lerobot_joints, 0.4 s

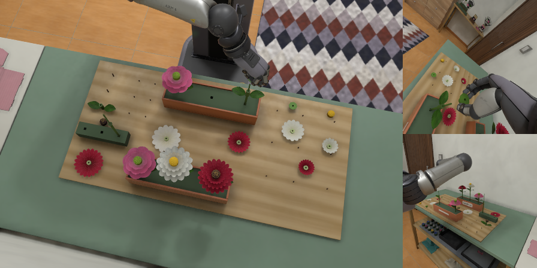R joints 113 15 79 99 -81 -46 19, 434 168 1031, 0 0 -100, 39 92 0, 19, tips 13 22 105, 20 53 105, 5 54 106, -8 35 49. Torso joints 766. Base. Camera 887 141 1859, -31 -8 -95, -21 98 -1
{"j1.pos": 112.6, "j2.pos": 14.7, "j3.pos": 78.8, "j4.pos": 99.1, "j5.pos": -80.6, "j6.pos": -46.4, "j7.pos": 18.5, "grip.pos": 24, "thumb_x.pos": 13.2, "thumb_y.pos": 21.8, "thumb_z.pos": 104.7, "index_x.pos": 20.0, "index_y.pos": 53.5, "index_z.pos": 105.3, "middle_x.pos": 5.4, "middle_y.pos": 53.9, "middle_z.pos": 105.6, "ring_x.pos": -8.4, "ring_y.pos": 34.6, "ring_z.pos": 49.4, "t1.pos": 765.9, "forward.pos": 0.0, "left.pos": 0.0, "turn_left.pos": 0.0}

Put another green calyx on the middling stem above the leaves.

{"j1.pos": 110.6, "j2.pos": 14.9, "j3.pos": 76.6, "j4.pos": 101.5, "j5.pos": -85.3, "j6.pos": -43.9, "j7.pos": 21.8, "grip.pos": 5, "thumb_x.pos": 13.3, "thumb_y.pos": 28.6, "thumb_z.pos": 103.4, "index_x.pos": 19.6, "index_y.pos": 50.8, "index_z.pos": 104.6, "middle_x.pos": 5.4, "middle_y.pos": 51.2, "middle_z.pos": 105.0, "ring_x.pos": -8.4, "ring_y.pos": 34.7, "ring_z.pos": 50.2, "t1.pos": 766.7, "forward.pos": 0.0, "left.pos": -0.2, "turn_left.pos": 0.0}
